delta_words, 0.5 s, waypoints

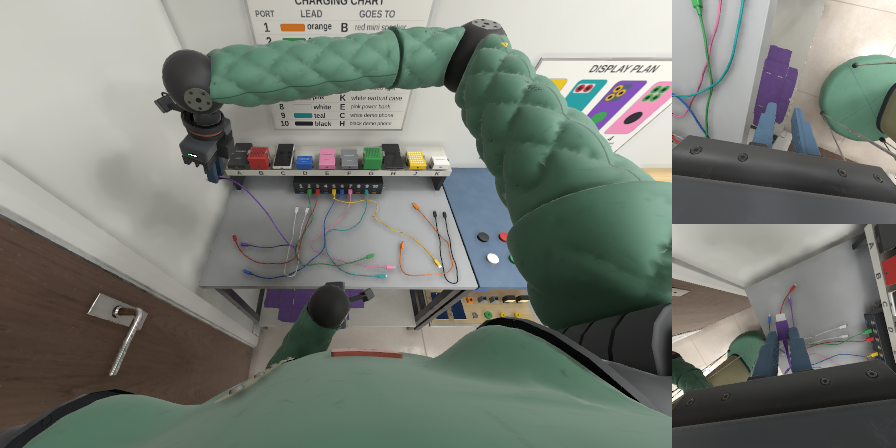R -277 376 408, -27 96 5, 17 -1 99, 15. L 15 703 210, 13 94 30, 6 30 -95, 21. Base. Head -9 54. Camera 1547, 0 82 58, 100 0 0

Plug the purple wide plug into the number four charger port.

R right 3 up 192 away 29 tipnear 1 cw 18 tipright 3 close 14 L right 0 B500500500
